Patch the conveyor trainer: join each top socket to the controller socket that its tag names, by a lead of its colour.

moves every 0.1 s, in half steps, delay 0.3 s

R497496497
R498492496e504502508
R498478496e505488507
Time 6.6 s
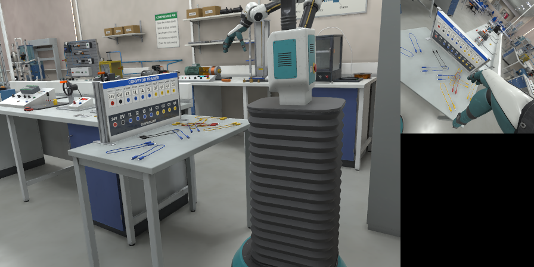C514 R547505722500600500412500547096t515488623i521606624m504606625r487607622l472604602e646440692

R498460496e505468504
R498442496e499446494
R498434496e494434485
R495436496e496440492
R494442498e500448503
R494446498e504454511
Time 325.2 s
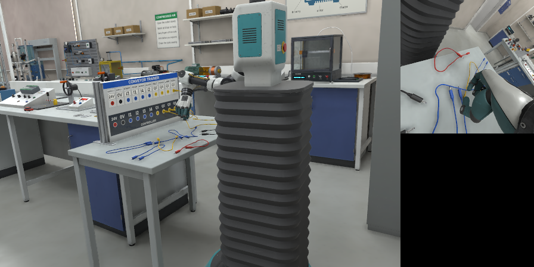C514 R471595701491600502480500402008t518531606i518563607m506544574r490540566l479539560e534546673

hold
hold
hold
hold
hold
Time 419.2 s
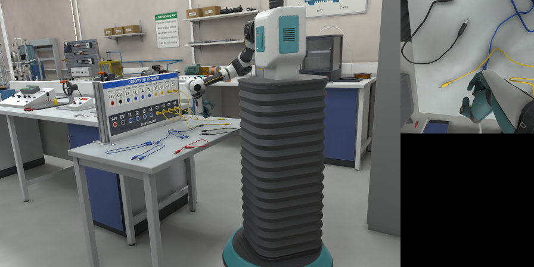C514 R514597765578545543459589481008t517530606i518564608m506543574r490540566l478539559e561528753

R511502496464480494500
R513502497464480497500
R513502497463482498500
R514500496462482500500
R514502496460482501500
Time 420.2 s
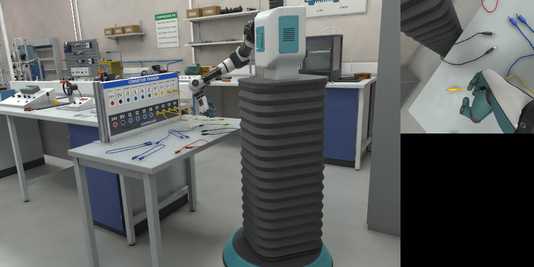C514 R519600764567565536482561423008t517530606i518564608m506543574r490540566l478539559e558517758

R517500498462488513500
R518498499460490514500
R517496501462488515500
R516498503463486517500
R519516502467482515500
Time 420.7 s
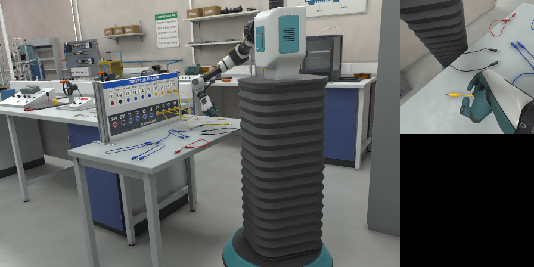C514 R522602763559578520489533406008t517531606i518564608m506543574r490540566l478539559e558513760

R520534501471480510500
R515534494480478502500
R505520494491478498500
R499506494
R498500496501494498500
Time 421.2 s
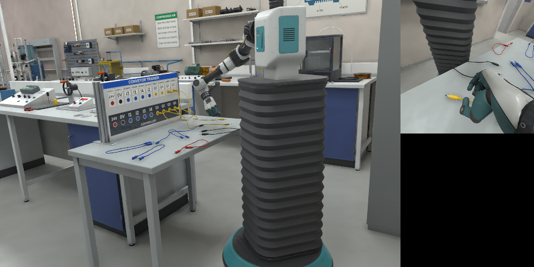C514 R526605763548588503499504400008t517530606i518564608m506543574r490540566l478539559e558517758

hold
R501494498
hold
hold
hold
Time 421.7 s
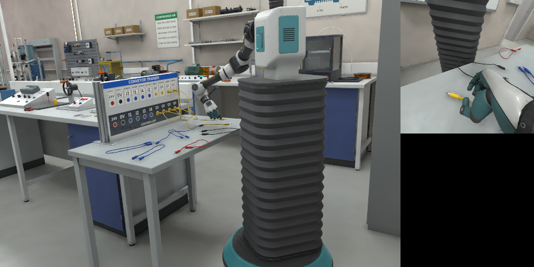C514 R526609763548588504508500400008t517531606i518564608m506543574r490540566l478539559e556525754

hold
R500496497
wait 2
R510508498
R518520497
R525532497
R525536497
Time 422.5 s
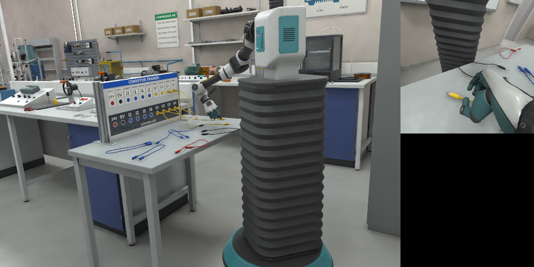C514 R526609763548588504508500400008t517530606i518564608m506543574r490540566l478539559e557524754

R521538499
R515532497
R508524496
R505514497
R504506495
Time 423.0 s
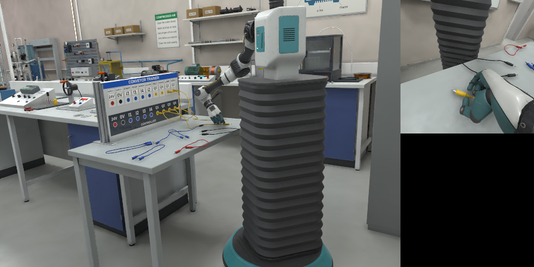C514 R531617763548588504508500400008t517530606i518564608m506543574r490540566l478539559e557530751

hold
hold
Rt500504501i501496501
hold
Ri500496500
Rt499503500i500495500
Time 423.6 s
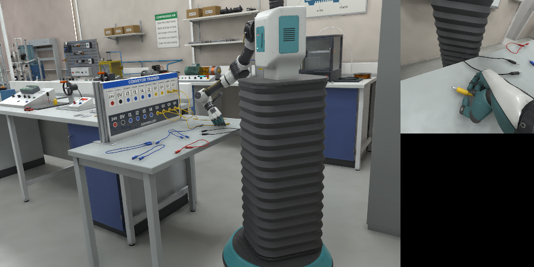C514 R532620763548588504509500400008t518531606i518564607m506543574r490540566l478539559e556533748

Ri500495500
Rt499498500i500498500
Rt500503498i501496498m500500499r500500499
Rt500508496i502492496m500500497r500500497l501500497
Rt500512494i502489494
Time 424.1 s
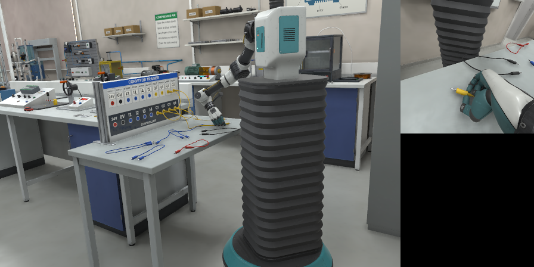C514 R532620763548588504509500400001t518534606i518558608m506543574r490540566l478539559e556533748

Rm500500497r500500497
Rt500511495m500500497r500500497l501500498
R501500498m500500497l501500498
Rt501511495m500500497r500500497l500500498
Ri502489495m500500497r500500497l500500498
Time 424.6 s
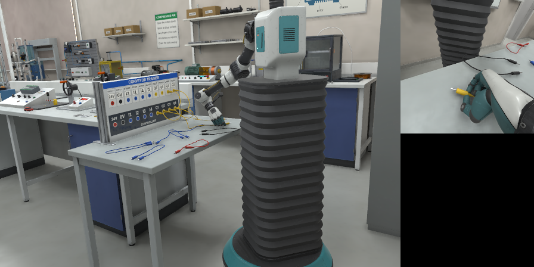C514 R532620763548588504508500400000t518535605i519556606m506543571r490540563l479539557e556533748

hold
Rm500500497r500501498l500501498
hold
hold
R503494497m500501498r499501499l500501499
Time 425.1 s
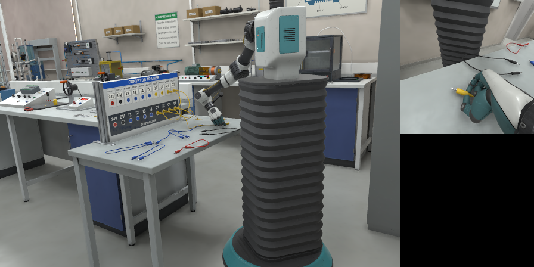C514 R532620763548588504509500400000t518536605i519556607m507543565r491540558l479540553e556534748

R500486497
R500474497
R494464498501500498500t500508496i501493496m500501499r500501499l500501499
R494456498501508496500t500505498i501496498
R490448500502518491500r500501499
R489438501504528485500r500501499
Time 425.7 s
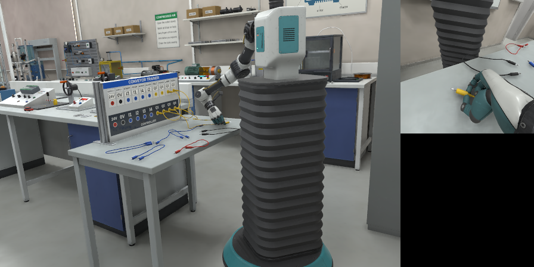C514 R532618763548588504508500400000t518535606i519556607m507544563r490541557l478541552e557532750

R482430501504534483500i501494498
R479428501505536481500
R476428498506538479500
R474432497509538479500
R473438496509536479500
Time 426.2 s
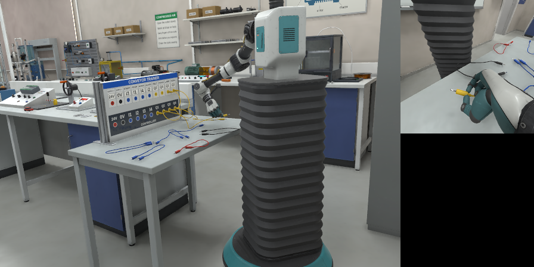C514 R529605764556583497490503401001t518535606i519557608m507545562r490543556l478542551e557522756

R474448494511536480500
R475456493511538480500
R475466493512538482500
R475472493512538482500
R477478494514536483500
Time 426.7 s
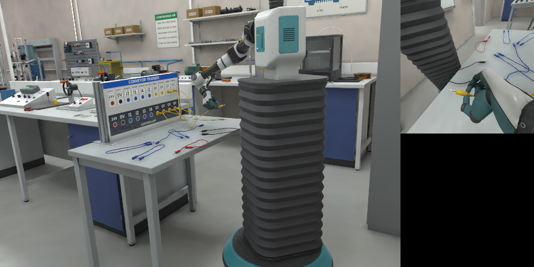C514 R523591763566573484463514408001t518535606i519556608m507545562r490543556l478542551e555510760

R478482492514538483500
R479488494513538484500
R479492494511538483500
R478494495510538485500
R477494494511538483500
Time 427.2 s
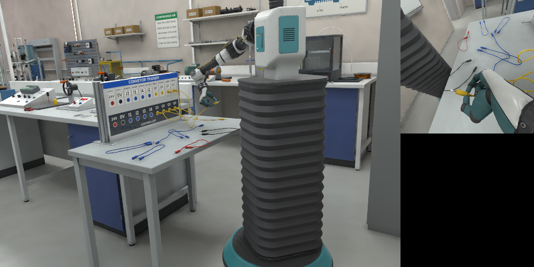C514 R517586762569565470440530426001t518535606i519556608m507545562r490543556l478542551e553503762

R477494494513538484500
R478496495513538484500
R477498497510538485500
R475498496510538485500
R475498496508538483500
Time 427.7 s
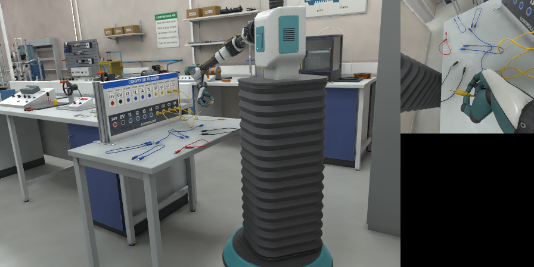C514 R512585760566560454425545451001t518535606i519556608m507545562r490543556l478542551e552500763

R475496496508538483500
R475496496508538483500
R474494494509538482500
R474494494509538482500
R472494493507538482500
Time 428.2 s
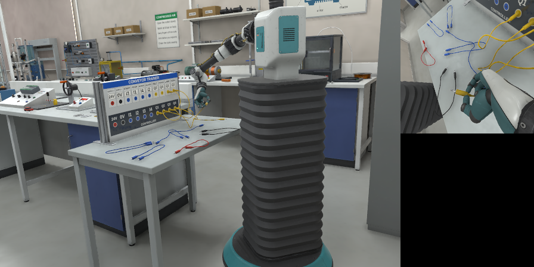C514 R505586760557555439421558479001t518535606i519556608m507545562r490543556l478542551e551497763

R471494495507538482500
R469494493507538482500
R469494491507538482500
R469496488505540484500
R466496485504540485500
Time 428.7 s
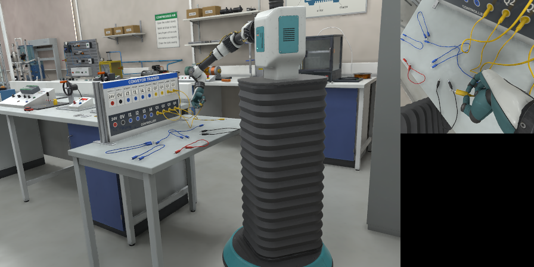C514 R497586759544551426429570506001t518535606i519556608m507545562r490543556l478542551e549493763

R463496483504540485500
R458498479503540487500
R456500475503542490500
R453502472501544493500
R453502470502542494500
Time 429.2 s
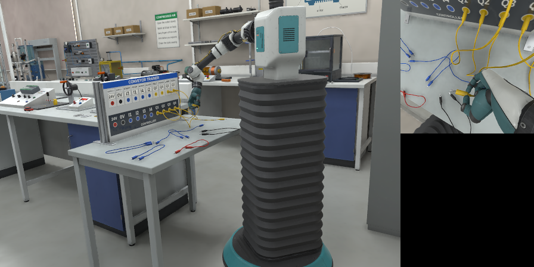C514 R488586756525550417445578530001t518535606i519556608m507545562r490543556l478542551e547491763

R450504467501542496500
R445504466501542498500
R438498465501544498500
R432488463504544501500
R426472458512542502500
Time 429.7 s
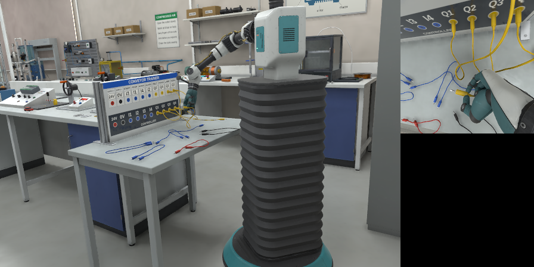C514 R475588749499550413462580547001t518535606i519556608m507545562r490543556l478542551e548493763

R421456457517540501500
R428440468523538500500t500506497
R439434484527536501500t500508497i501493496
R456436503527534501500t501506497i501494496
R469444516524536499500t501508497i501493496
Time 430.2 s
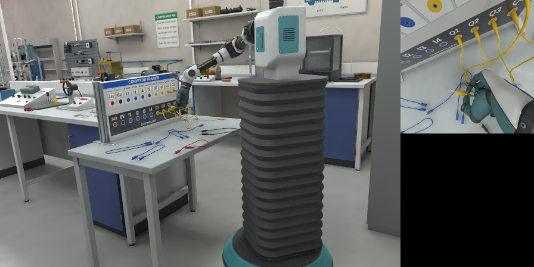C514 R457583741471556423480576562001t518535606i519556608m507545562r490543556l478542551e552502762

R486454527524536496500t501506497i501494497
R496464530521538494500
R504474534516538493500t501508496i502493496
R505480532511540493500t500506497i501494497
R502484530505542494500
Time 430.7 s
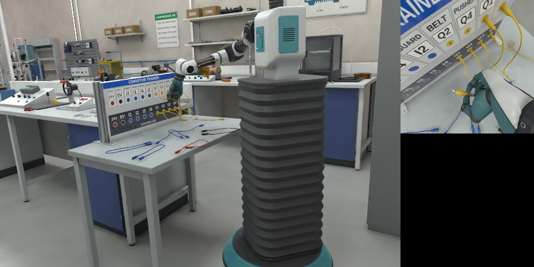C514 R448571744453571447502561580001t518535606i519556608m507545562r490543556l478542551e551508760

R494486526501542496500
R485492529494540498500t501506497
R477496528489538501500
R475500531489532501500
R478502531489526501500
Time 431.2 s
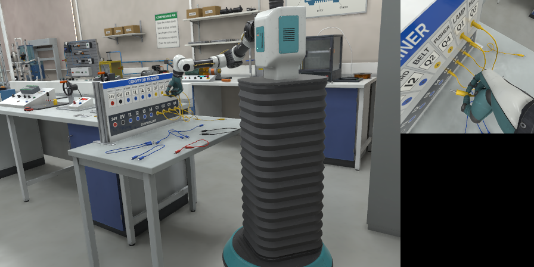C514 R447567753443576469531555577001t517535606i519556608m507545562r490543556l478542551e548517756

R486502520
hold
hold
hold
hold
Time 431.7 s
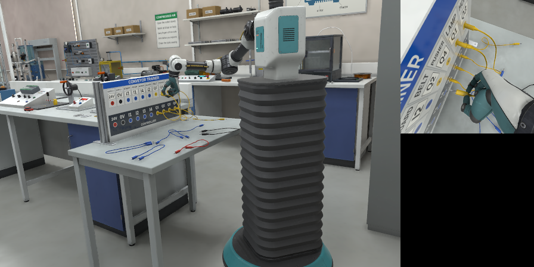C514 R442568760437573475546561564001t517535606i519556608m507545562r490543556l478542551e542525749

hold
R500496503498506499500
R498496509497510497500
R487496516498510499500
R478498518
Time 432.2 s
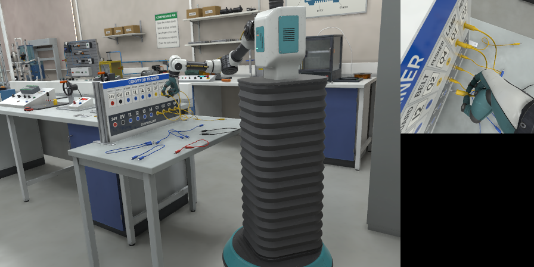C514 R442568760437573475546561564001t517535606i519556608m507545562r490543556l478542551e542525749

R476498517
R479496514501500498500
hold
hold
R501496498
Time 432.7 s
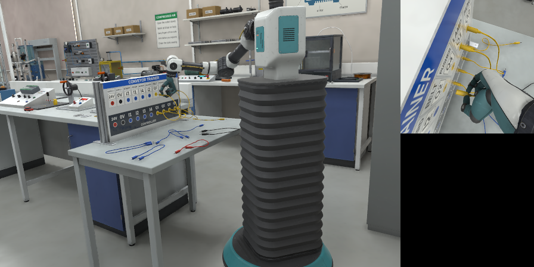C514 R438568764436574478549562561001t517535606i519556608m507545562r490543556l478542551e536528744

hold
hold
R502496501
R500496503
R498496506
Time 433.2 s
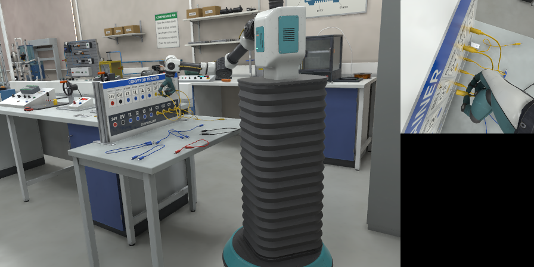C514 R436568765437574478550561561001t517535606i519556608m507545562r490543556l478542551e533529742

R496496505
R496496502
hold
hold
hold
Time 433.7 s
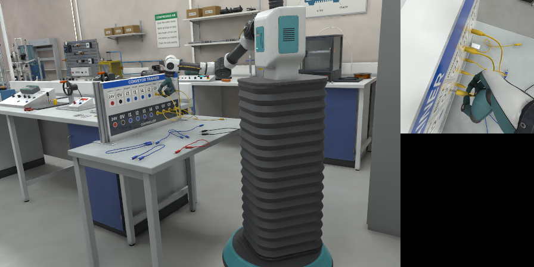C514 R436568766437574478550561561001t517535606i519556608m507545562r490543556l478542551e532529741

hold
hold
R503496500
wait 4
R500494497
R497494497
R494494498
R494494501
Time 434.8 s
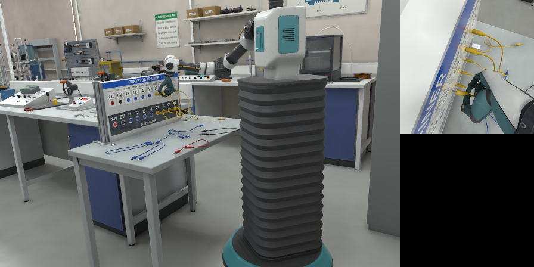C514 R435568766437574478550561561001t517535606i519556608m507545562r490543556l478542551e532529741

R493494502t501507497
R492496504t502508496i502492496
R492496504t502510495i502491495
Ri502490494
R496496502t502512494i501489493
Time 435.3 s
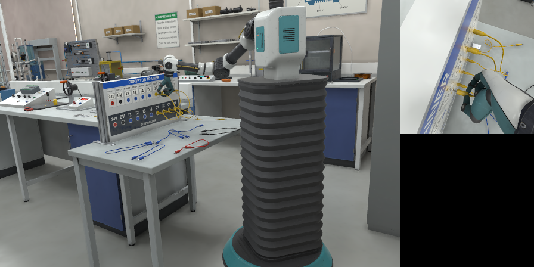C514 R434567766437574478550561561001t517535606i519556608m507545562r490543556l478542551e530529739

Rt503513494i502488493
hold
hold
R497496500t504519488i504482487m500500501r500500501
Rt505526481i506476480
